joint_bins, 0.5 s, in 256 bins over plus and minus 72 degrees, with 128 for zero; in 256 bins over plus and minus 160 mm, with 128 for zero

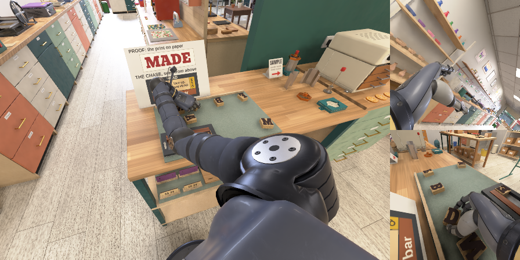R joints 52 7 28 50 -68 -108 141, 539 -551 32, 11 -56 -82, -98 -20 0, 29, tips 15 17 124, 15 77 125, 6 44 67, -10 40 59, -21 40 53. L joints 8 29 -10 138 -33 -50 127, 532 252 321, 90 -41 13, -35 -88 -33, 96, tips 15 12 123, 21 -106 124, 4 -106 125, -13 -107 122, -28 -104 102. Torso joints 690. Base. Head -49 47. Camera 102 -60 541, 45 -52 -73, -76 -65 0

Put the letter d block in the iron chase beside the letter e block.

128 127 125 138 126 123 118 37 128 128 128 128 128 128 128 128 126 128 129 127 128 129 127 128 128 128 128 128 128 128 255 128 128 128 128 128 128 128 128 128 128 128 128 128 128 128 128 128 128 128 128 128
